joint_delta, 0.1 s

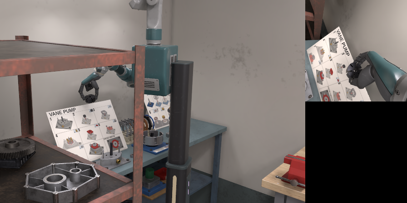R joints 54 36 -57 136 41 -106 59, 420 -43 314, -5 -8 -100, 97 25 -7, 47, tips 15 16 124, 25 78 125, 6 78 125, -10 43 56, -22 42 51. Torso joints 899. Base. Camera -485 1477 706, 33 -92 -23, -94 -35 3

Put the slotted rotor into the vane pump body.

R450457439530408482591485t504543486i497477495m500478493r500500500l500500500
